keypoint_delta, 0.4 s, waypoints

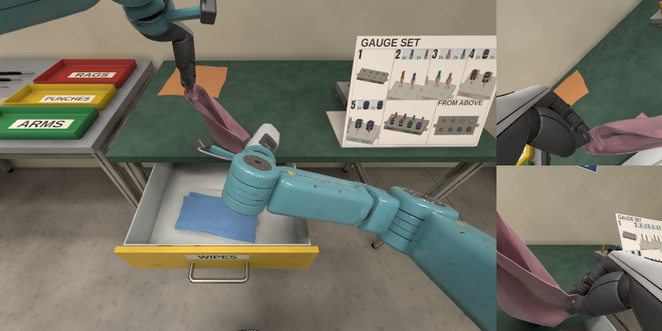R 4 349 370, -30 75 59, 68 -27 69, 0, tips 16 41 126, 22 52 126, 5 47 125. L -120 212 411, 0 100 1, 3 1 -100, 0, tips 16 -46 122, 19 -57 125, 4 -50 122. Base. Head 0 49. Camera 1312, 0 75 66, 100 0 0

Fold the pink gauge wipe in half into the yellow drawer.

R508469520511525460504525465t503534484i496476489m500490494 L483512493494500499505500498t503479489i501519492m500502499
